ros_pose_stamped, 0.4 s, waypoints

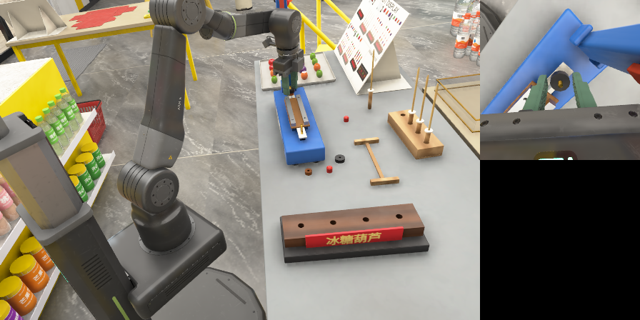R 646 2 95, 5 5 -100, 100 7 5, 35. Base. Camera -206 -726 664, 50 63 -60, 70 -70 -15
pose: {position: {x: 0.6460, y: 0.0020, z: 0.0948}, orientation: {x: 0.681, y: 0.731, z: 0.037, w: 0.001}}
gripper: {position: 0.0351}
base: {forward: 0.0000, left: 0.0000, turn_left: 0.000}

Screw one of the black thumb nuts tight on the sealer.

pose: {position: {x: 0.6460, y: 0.0015, z: 0.0950}, orientation: {x: 0.549, y: 0.835, z: 0.034, w: 0.005}}
